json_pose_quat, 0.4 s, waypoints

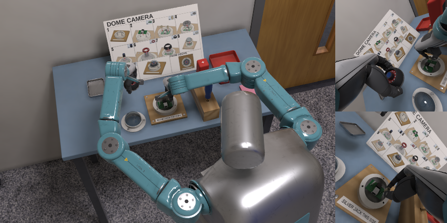R 621 -25 69, 0 0 -100, 95 -32 0, 2, tips 15 34 124, 16 58 126, 6 44 72. L 678 117 193, 0 0 -100, -78 62 0, 55, tips 15 -11 124, 24 -82 126, 6 -81 125. Base. Camera -343 524 1487, 51 -28 -81, -53 -85 -4
{"right": {"position": [0.621, -0.025, 0.069], "rotation": [0.001, -0.811, -0.585, 0.001], "gripper": 0.002, "thumb": [0.015, 0.034, 0.124], "index": [0.016, 0.058, 0.126], "middle": [0.006, 0.044, 0.072]}, "left": {"position": [0.678, 0.117, 0.193], "rotation": [0.003, -0.435, 0.901, 0.000], "gripper": 0.055, "thumb": [0.015, -0.011, 0.124], "index": [0.024, -0.082, 0.126], "middle": [0.006, -0.081, 0.125]}, "base": [0.000, 0.000, 0.000]}

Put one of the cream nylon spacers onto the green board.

{"right": {"position": [0.621, -0.025, 0.065], "rotation": [0.000, -0.812, -0.584, 0.002], "gripper": 0.000, "thumb": [0.015, 0.035, 0.124], "index": [0.016, 0.056, 0.126], "middle": [0.006, 0.043, 0.073]}, "left": {"gripper": 0.040, "thumb": [0.016, -0.026, 0.123], "index": [0.023, -0.075, 0.125], "middle": [0.006, -0.072, 0.123]}, "base": [0.000, 0.000, -0.001]}
